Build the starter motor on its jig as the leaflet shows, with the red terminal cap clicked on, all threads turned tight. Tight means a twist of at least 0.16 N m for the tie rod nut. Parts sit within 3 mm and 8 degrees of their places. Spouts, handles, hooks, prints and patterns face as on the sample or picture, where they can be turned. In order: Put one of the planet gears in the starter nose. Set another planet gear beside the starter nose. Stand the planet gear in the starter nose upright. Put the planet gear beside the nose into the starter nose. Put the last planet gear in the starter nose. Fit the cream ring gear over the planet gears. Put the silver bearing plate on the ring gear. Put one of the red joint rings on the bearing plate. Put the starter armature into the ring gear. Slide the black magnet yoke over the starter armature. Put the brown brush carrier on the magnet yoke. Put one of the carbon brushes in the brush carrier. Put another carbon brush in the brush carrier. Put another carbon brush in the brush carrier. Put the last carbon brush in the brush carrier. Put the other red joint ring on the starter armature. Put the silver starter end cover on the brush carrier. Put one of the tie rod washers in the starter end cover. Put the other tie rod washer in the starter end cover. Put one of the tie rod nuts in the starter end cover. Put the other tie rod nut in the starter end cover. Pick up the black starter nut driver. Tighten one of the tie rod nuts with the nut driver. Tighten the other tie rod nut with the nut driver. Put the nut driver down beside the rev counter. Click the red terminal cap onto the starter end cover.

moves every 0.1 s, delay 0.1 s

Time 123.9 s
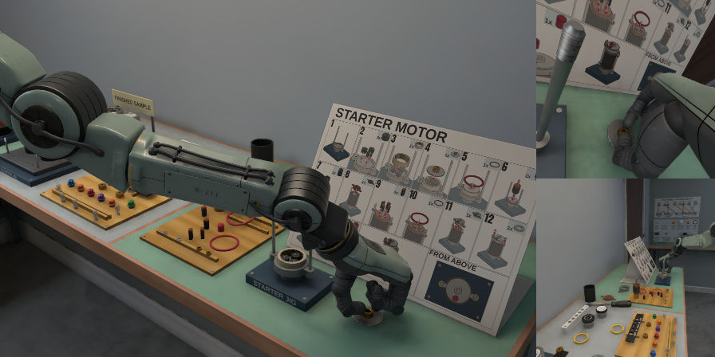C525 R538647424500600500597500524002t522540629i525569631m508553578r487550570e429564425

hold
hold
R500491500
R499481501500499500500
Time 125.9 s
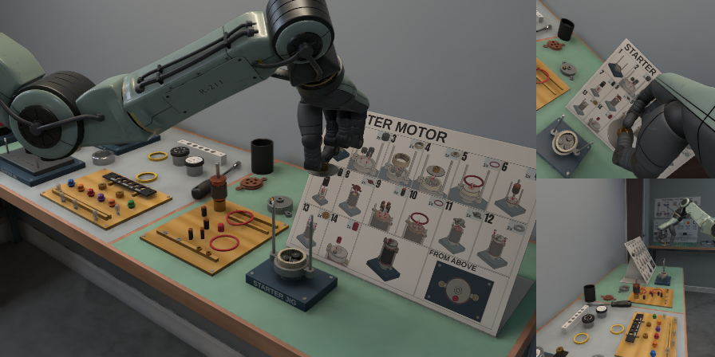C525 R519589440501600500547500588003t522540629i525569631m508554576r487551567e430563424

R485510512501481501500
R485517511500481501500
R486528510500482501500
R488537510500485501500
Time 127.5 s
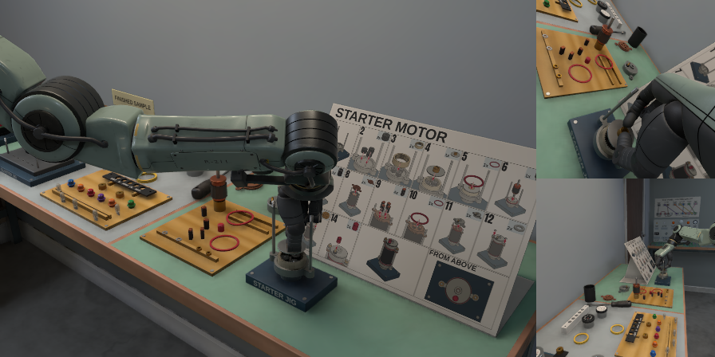C525 R509629448500600500504500600003t522540629i525569631m508554576r487551567e428566428

R499508500
R500509500
R501506500
hold
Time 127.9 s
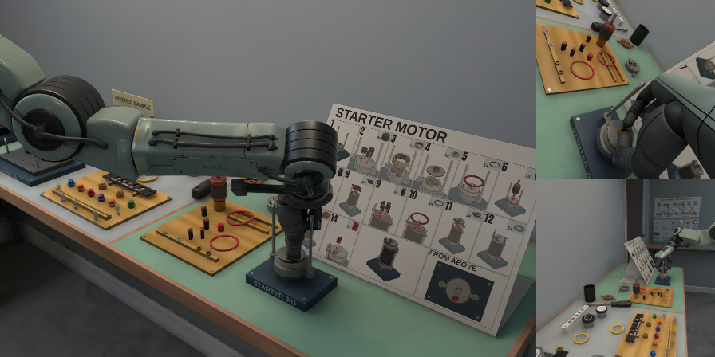C525 R509633448500600500504500600003t522540629i525569631m508554576r487551567e428565428

hold
R499499500
hold
hold
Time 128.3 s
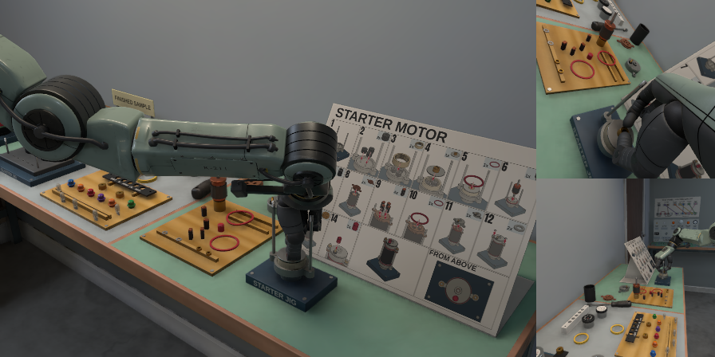C525 R509633448500600500504500600003t522540629i525569631m508554576r487551567e428566428

Rt501504499i501496498r500501500
Rt500501499i500499499
Rt500499500i500501500r500499500
Rr500499500
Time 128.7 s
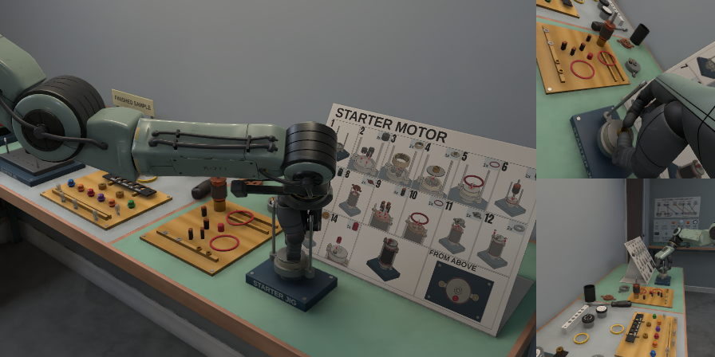C525 R509633448500600500504500600003t522539629i525569631m508554576r487552567e428566428

Rt500499500i500502500
Rt500496500i499506500m500499506r500499505
Ri499506500m500499507r500498507
Rt500498500m500501508r500498509
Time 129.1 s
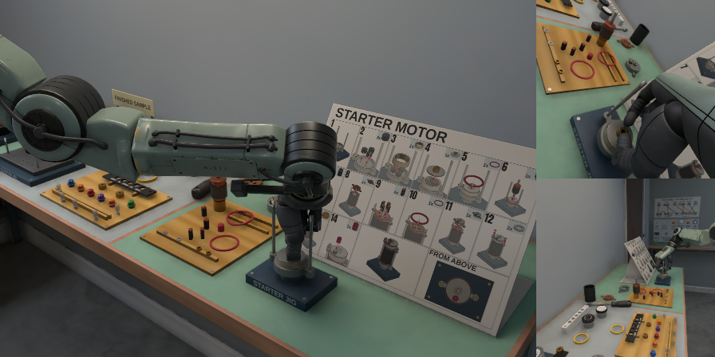C525 R509633448500600500504500600007t522537629i524573631m508553579r487550570e428566428

Rm500500507r500499507
Rm500500506
Rm500499504r500500502
Rr500500501
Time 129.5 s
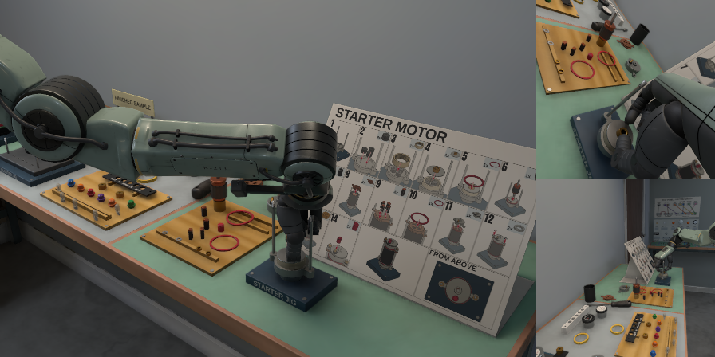C525 R509633448500600500504500600009t522536629i524576631m508552589r487548579e428566428

Rm500500501
R500499500
R500494500
R500486500
R499476502500501500500
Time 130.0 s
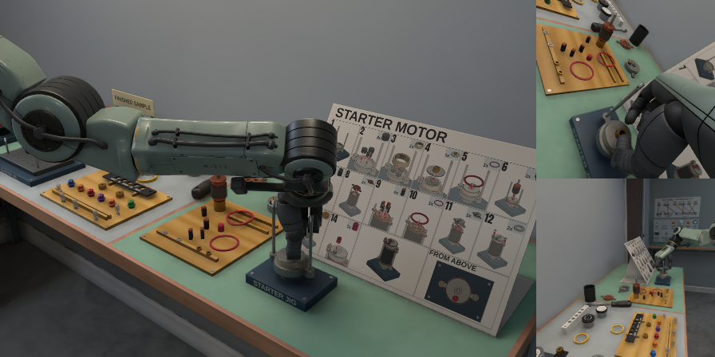C525 R509631448500600500504500600010t522536629i524576631m508552589r487548579e428566428

R497468505500503500500
R493466510500507500500
R489467514501510501500
R487469517501511501500
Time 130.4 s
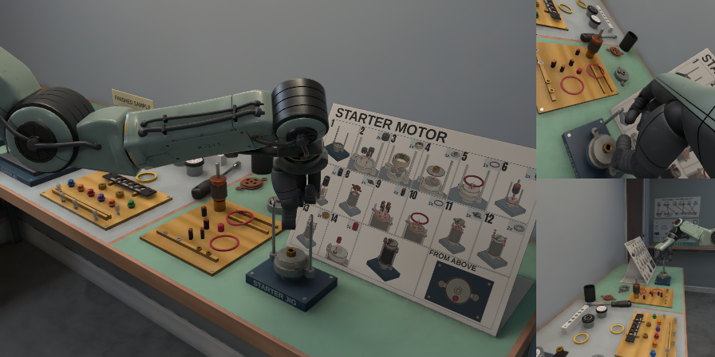C525 R507617451501600500511500599010t522536629i524576631m508552589r487548579e424570429

R486470520501513500500
R484474523501516500500
R482482525501517501500
R481492526502518501500
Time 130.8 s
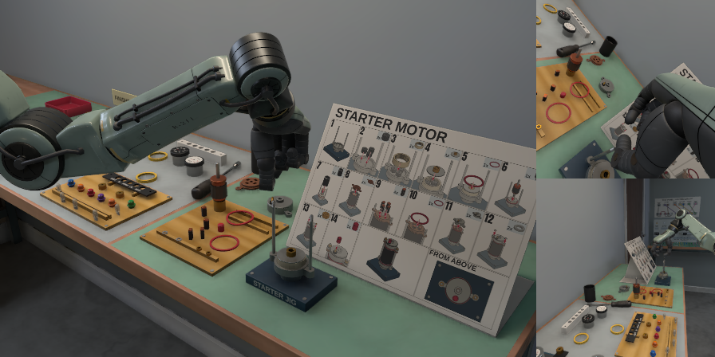C525 R500605460501600501532499595010t522536629i524576631m508552589r487548579e416579433

R481505525502518500500
R481517525501517500500
R481528524501517500500
R482536523501516499500
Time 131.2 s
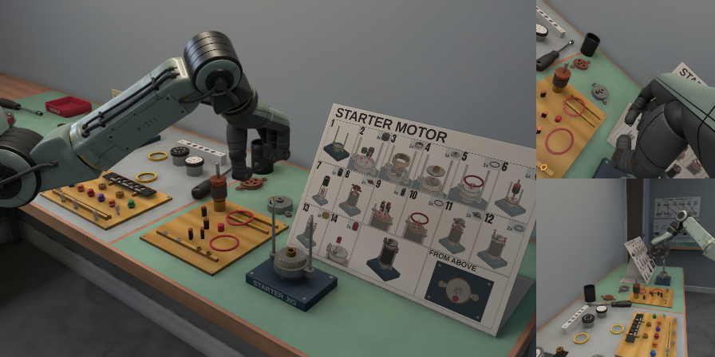C525 R492608471502600502556497582010t522536629i524576631m508552589r487548579e403589438

R484541520501514499500
R486542517500513499500
R487541514500511499500
R489537512501509499500
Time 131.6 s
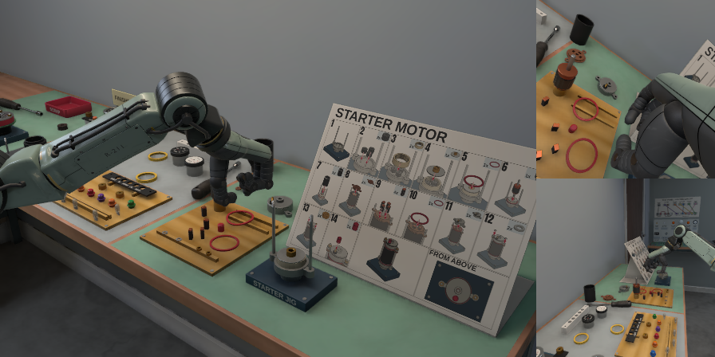C525 R485626479503600503573496568010t522536629i524576631m508552589r487548579e386597442

R492527509501507499500
R496517505500504499500
R498508502
hold
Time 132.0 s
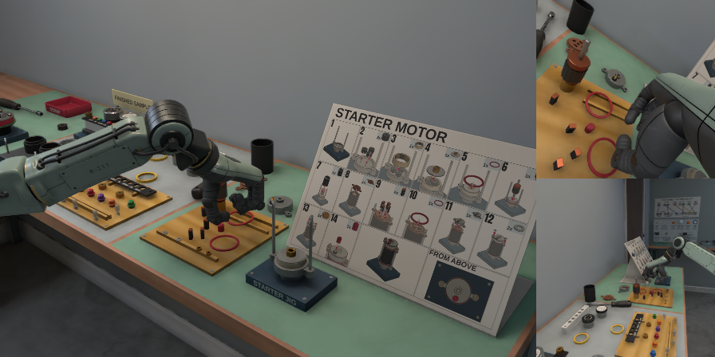C525 R482637482504600503579495562010t522536629i524576631m508552589r487548579e377600443

hold
R500508500t500502500i500497500
R500517501t500501499i500499499
R500521501500501501500t500503499i500497498m500500499r500500499
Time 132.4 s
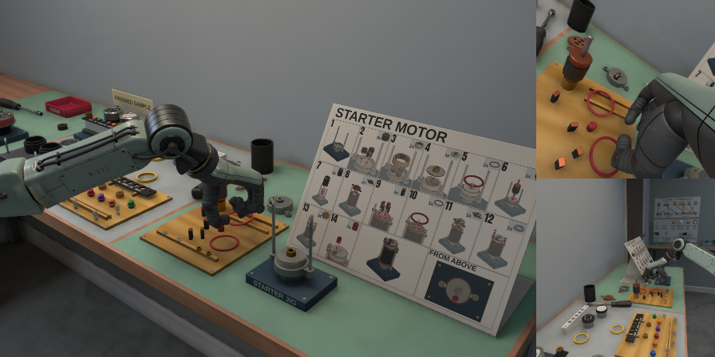C525 R482640483504600503578495562008t522537629i524575631m508552589r487548579e376601443

R501520500t500502500i500498500m500500501r500500501
R500517500t500499500i500499500m500500501
R499512500t500501499i500498499m500500499r500500499
R500506500t500501500i500499500m499500500r500501500
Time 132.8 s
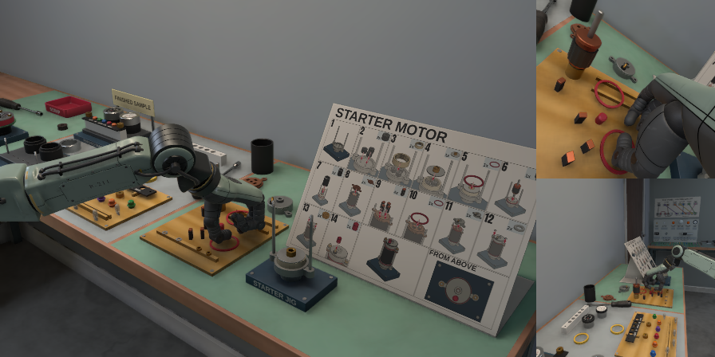C525 R482648483503600503579496561006t522538628i524573630m508552589r487548580e375601443

Rt500500501i500499500
Rt500502500i500497500m500500499r500500499
Rt500499500i500501500m500500501r500499500
Rt500502500i500499500m500500499r500500499
Rt500503499i500498499m500500496r500500497
R500500500t500501501i500499501m500500501r500500501
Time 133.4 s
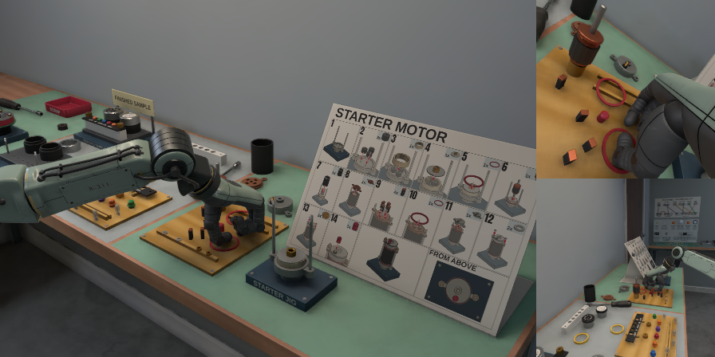C525 R482648483503600503579496561004t522539628i524572630m508552589r487548579e375601443

Rt500503501i500497501m500500502
Rt500504501i500496501
Ri501495500
Rt500504500i501495500
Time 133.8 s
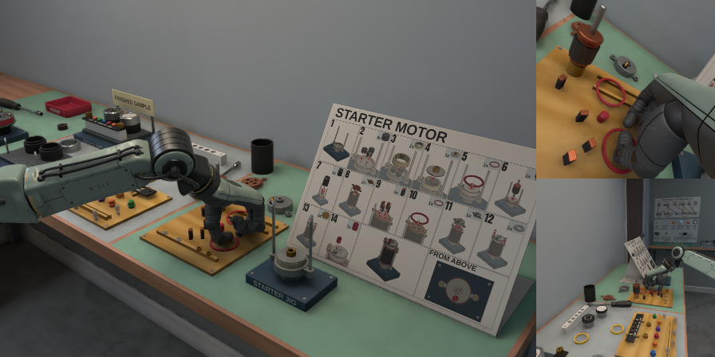C525 R482648483503600503579496561000t522544629i524568631m508552589r487548580e375601443

Rt500504500i501495500
Rt500504500i500497500
Rt500504500
Rt500502499i500497499r500500499
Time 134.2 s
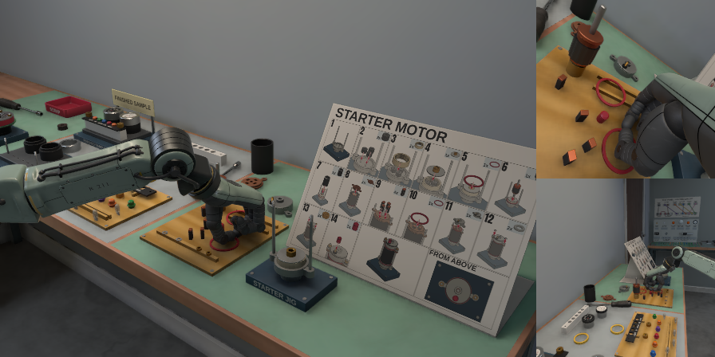C525 R482648483503600503579496561000t522547629i525563631m508552589r487548580e375601443

Rt501503498i501495498m500500496r500500496
R500501500
Rm500500496r500500496
Rt500504498m500500496r500500497
Rm500500496r500500497
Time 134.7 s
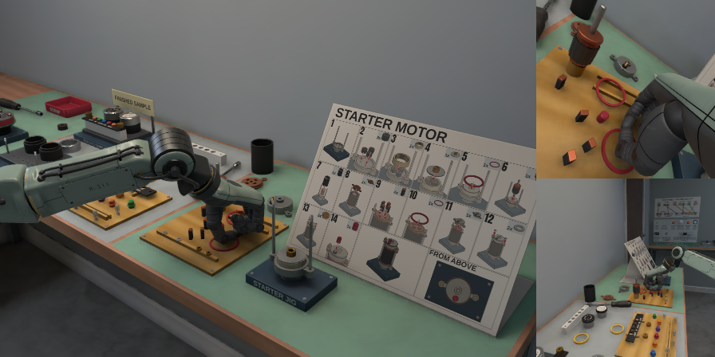C525 R482648483503600503579496561000t523548629i526562630m508552585r487548576e375601443

Rm500500496r500500497
Rm500500496r500501497
Rm500501497
Rr500501498
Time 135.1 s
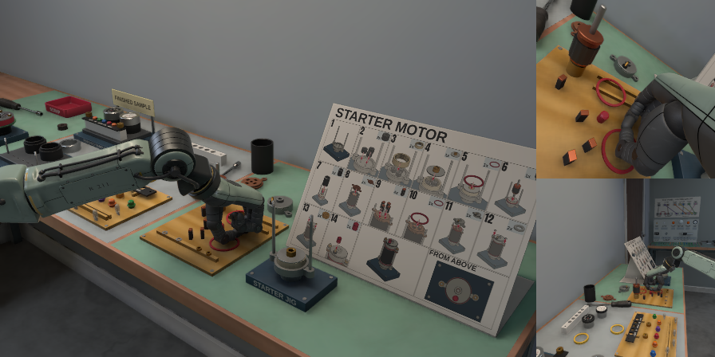C525 R482648483503600503579496561000t522548629i526562631m508552579r487549571e375601443

Rm500501499r500501498
Rr500502499
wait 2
R500497500
R500494500501500499500
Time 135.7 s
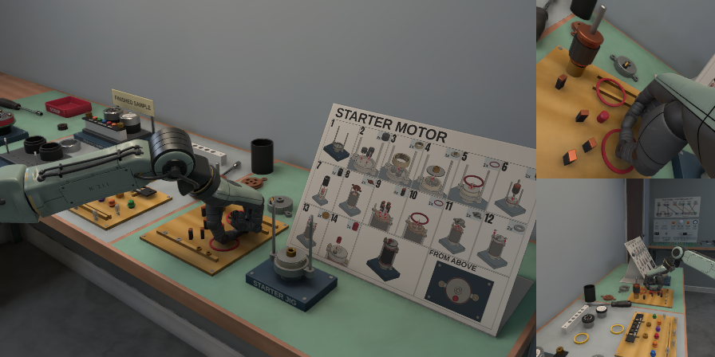C525 R482648483503600503579496561000t522548629i526562631m508554578r487551570e375601443

R500492499502500497500
R499492499504500495500
R499492499505500494500
R499493499505500493500
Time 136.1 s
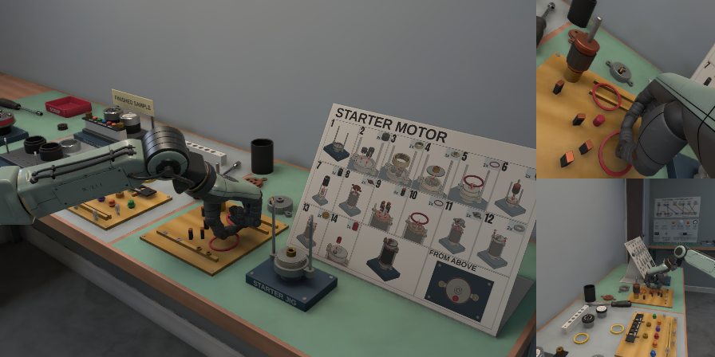C525 R482644483510599508578487561000t522548629i526562631m508554578r487551570e372602442

R499491500505500493500
R499489500505500494500
R500482499504500496500
R500476499
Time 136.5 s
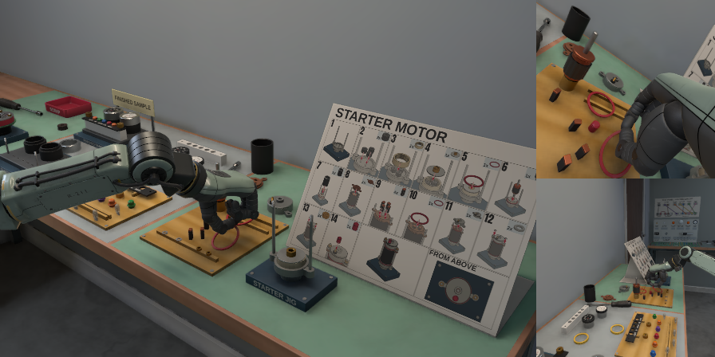C525 R482639483519597515577476559000t522548629i526562631m508554578r487551570e367603440

R500477500
R500483500
R500491500
hold
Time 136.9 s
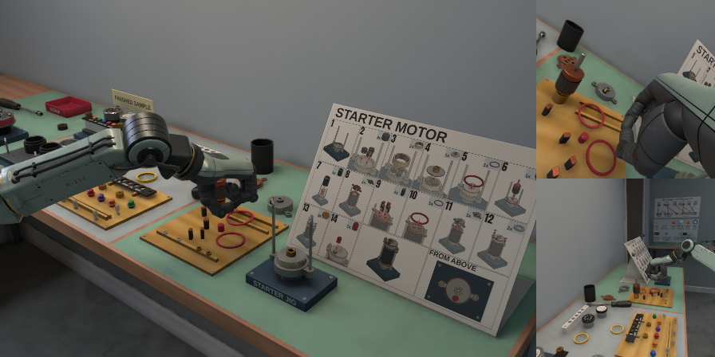C525 R482631483519597515577476559000t522548629i526562631m508554578r487551570e368603440

hold
hold
R501500501499502500500t501503498i500498498m500500501r500499500
R502500501499506501500t500498499i499503499m500499505r500498504
R502501500498510503500t501493500i499509500m500499508r500497508
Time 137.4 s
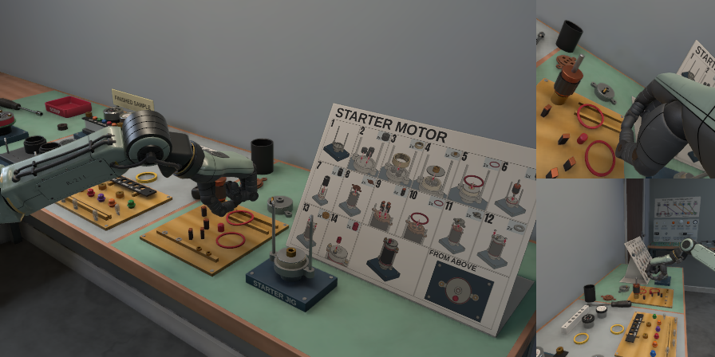C525 R483631483519597514578477558000t522548628i525563631m508553579r487551570e368603441

R503502500497513504500t501492501i499510501m500500504r500498508
R505503500497515504500t500494501i499507501m500500503r500499506
R505504500497516505500i499503500m500500503r500500503
R505505500498517505500
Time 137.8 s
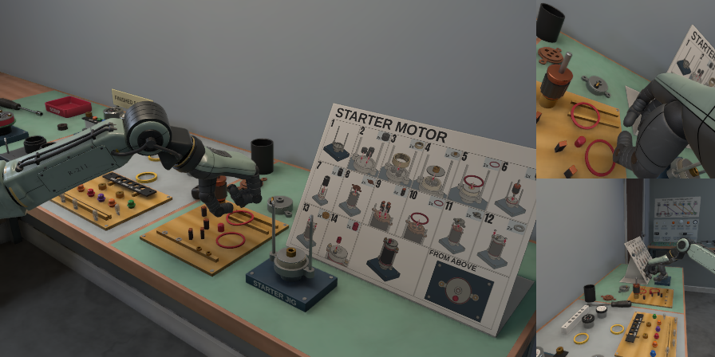C525 R484632483515599508588483544003t522541629i524572631m508553584r487548578e369602442

R505506500498517505500m500500503
R504507499498516505500m500500502
R504507499498514504500m500500502
R503506500499510503500
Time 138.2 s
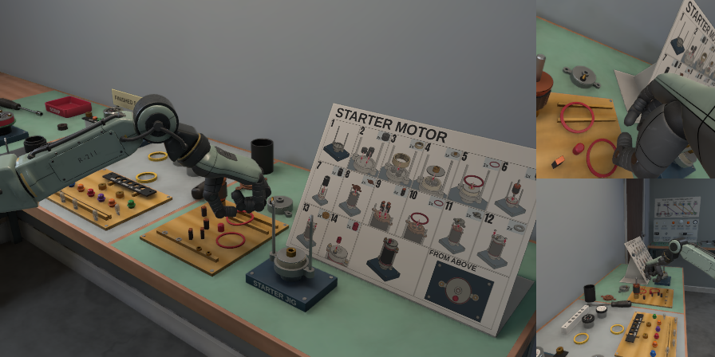C525 R486635482508600502598491520004t522540629i524573631m508552588r487548580e373601445

R502504500499507502500
hold
hold
R500499499500500500500
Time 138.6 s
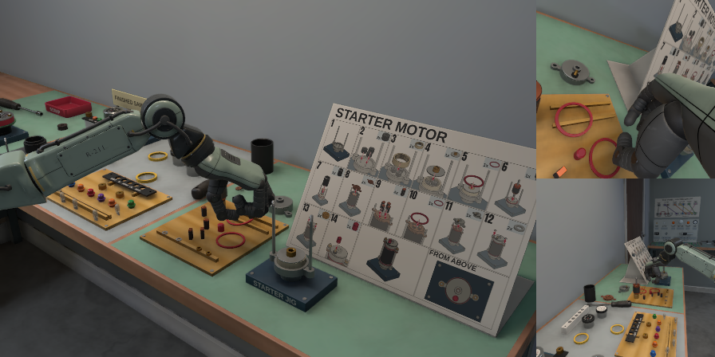C525 R486637482505600500599495509004t522540629i524573631m508552589r487548580e375601447

hold
R500502500
R500509500
R500517500500500501500
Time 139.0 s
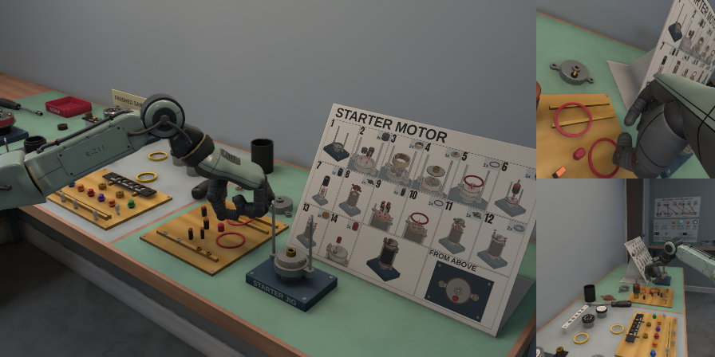C525 R486637482505600500599495509004t522540629i524573631m508552589r487548580e375601447

R500520500
R500520500
R499517499
R500512500
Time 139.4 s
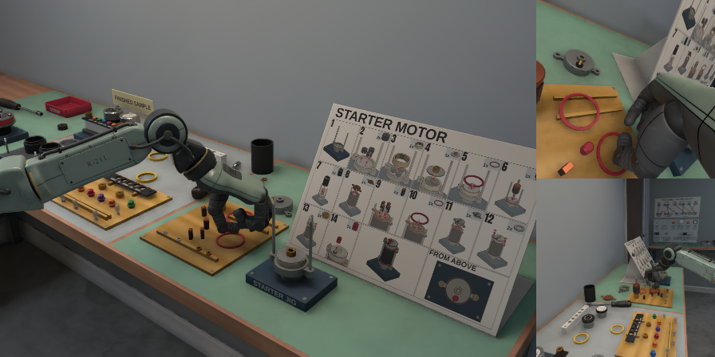C525 R486645482504600500600496509004t522540629i524573631m508552589r487548580e374601447

R500506500
hold
hold
Rt500503500i500497500
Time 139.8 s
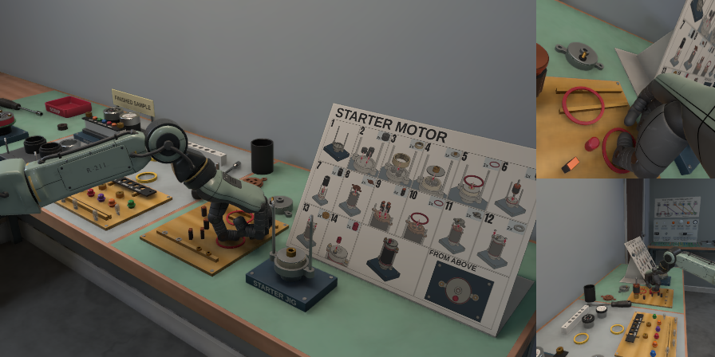C525 R486648482504600500600496509004t522540629i524573631m508552589r487548580e373601446

Rt500505500i500495500
Ri501495500
Rt500504500i501495500
Rt500503500i501495500
Rt500503500i500495500
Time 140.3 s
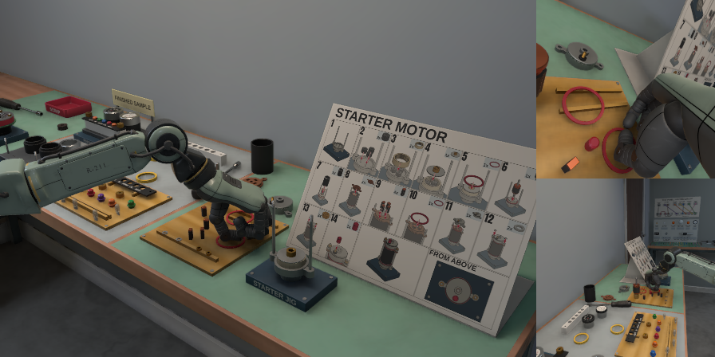C525 R486648482504600500600496509000t522545629i525568631m508552589r487548580e373601446

Rt500504500
Rt500500499i500499499
Rt501503498i501497498m500500498r500500499
Rt501504498i501496498m500500496r500500496
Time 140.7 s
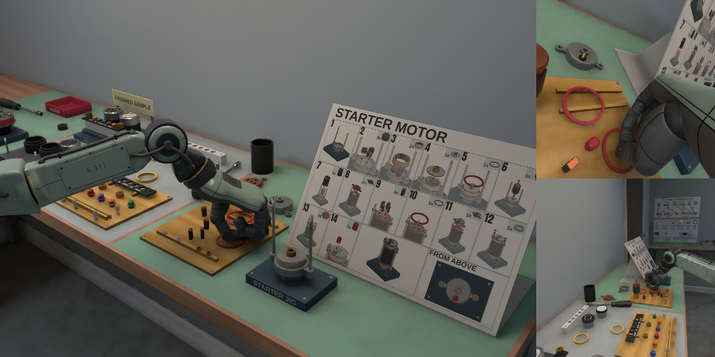C525 R486648482504600500600496509000t522547629i525564631m508552589r487548580e373601446

hold
Rm500500496r500500496
Ri500497499m500500496r500500497
Rm500500496r500500497
